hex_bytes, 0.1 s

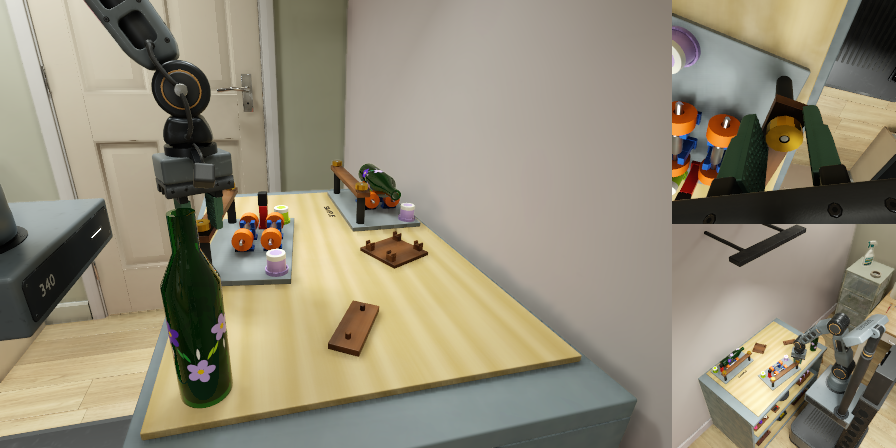R -202 206 520, 0 100 0, -79 0 -61, 32. Base. Camera 317, 0 37 93, 100 -1 0

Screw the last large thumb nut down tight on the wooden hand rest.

80080080080280056BAA1800800800
